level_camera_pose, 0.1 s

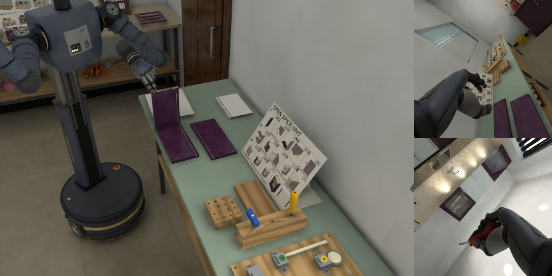R -994 402 1110, -95 -20 23, -23 -3 -97, 27, tips 15 26 124, 23 62 124, 1 74 126, -13 71 121, -28 65 109. L -247 886 1458, 45 88 -14, -47 36 81, 40, tips 15 -19 124, 24 -75 126, 6 -74 125, -10 -40 66, -21 -39 60. Base. Camera 2086, 0 63 78, 100 -1 0
R251601528405480523477497403027t500500500i500500500m500500500r500500500l500500500 L438721614545588486453536581040t500500500i500500500m500500500r500500500l500500500 B500500500

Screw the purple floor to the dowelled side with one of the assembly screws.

R262595528409465523478492403012t504544478i497483493m504475490r501491498 L439722615547587489454535582040
